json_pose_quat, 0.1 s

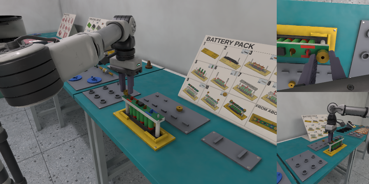R 562 -173 107, 0 0 -100, -29 96 0, 25. Base. Camera 230 -702 409, 53 72 -45, 80 -59 -1
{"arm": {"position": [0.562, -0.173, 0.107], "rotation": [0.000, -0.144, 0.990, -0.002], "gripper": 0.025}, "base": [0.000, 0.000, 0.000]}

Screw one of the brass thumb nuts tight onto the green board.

{"arm": {"position": [0.562, -0.173, 0.103], "rotation": [0.001, -0.144, 0.990, -0.002], "gripper": 0.019}}
